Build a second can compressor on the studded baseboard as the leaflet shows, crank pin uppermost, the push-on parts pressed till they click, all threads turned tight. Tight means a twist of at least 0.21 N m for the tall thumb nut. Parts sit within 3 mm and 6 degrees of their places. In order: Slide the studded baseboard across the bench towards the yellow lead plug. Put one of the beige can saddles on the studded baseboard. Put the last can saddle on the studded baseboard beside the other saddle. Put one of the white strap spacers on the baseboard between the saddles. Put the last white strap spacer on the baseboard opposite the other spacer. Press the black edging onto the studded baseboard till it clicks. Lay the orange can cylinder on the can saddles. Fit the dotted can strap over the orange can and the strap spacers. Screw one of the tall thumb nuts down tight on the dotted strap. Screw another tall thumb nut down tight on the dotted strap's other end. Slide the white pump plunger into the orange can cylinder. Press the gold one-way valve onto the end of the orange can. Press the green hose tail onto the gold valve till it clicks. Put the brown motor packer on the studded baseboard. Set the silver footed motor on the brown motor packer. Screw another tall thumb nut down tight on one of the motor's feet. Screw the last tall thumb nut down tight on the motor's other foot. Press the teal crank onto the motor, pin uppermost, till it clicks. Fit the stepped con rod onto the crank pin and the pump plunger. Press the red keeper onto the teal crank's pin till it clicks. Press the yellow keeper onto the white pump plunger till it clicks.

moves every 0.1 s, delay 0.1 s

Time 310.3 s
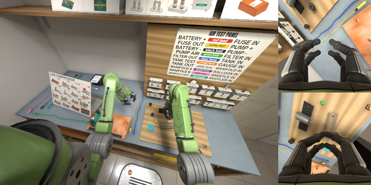C548 R551654332505600504524503403000t518495646i518508646m482506646r482493646e547617257 L483646358531593520421537451021t519519647i518481647m482481647r482519647e454619276

R560498485501505499500 L563499494510512506500
R559499482501505499500 L562500492510511506500
R558498480501505498500 L562501490510512506500
R556499478500505498500 L561502489510512506500
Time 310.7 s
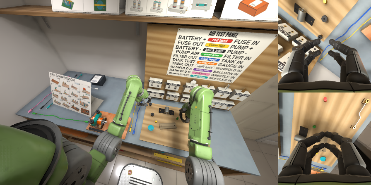C548 R576653326506600506517505402000t518495646i518508646m482506646r482493646e553617252 L510646356526593528411534470021t519519647i518481647m482481647r482519647e462622277

R555499476500505498500 L561503488509512507500
R554499473501505499500 L561504487509512507500
R552499471501504499500 L561505486510513508500
R550499470501504498500m500497499 L560507485510513508500
